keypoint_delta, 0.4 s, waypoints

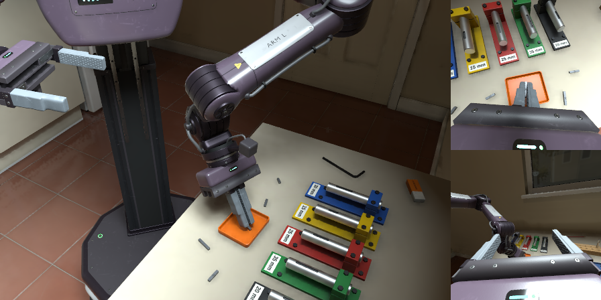R -213 284 519, 98 7 -20, -20 2 -98, 110. L 41 584 520, 35 83 -44, -79 0 -62, 4. Camera 606, 0 62 78, 100 0 0

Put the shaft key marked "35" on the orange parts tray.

R500500500 L501500500489500493506501506
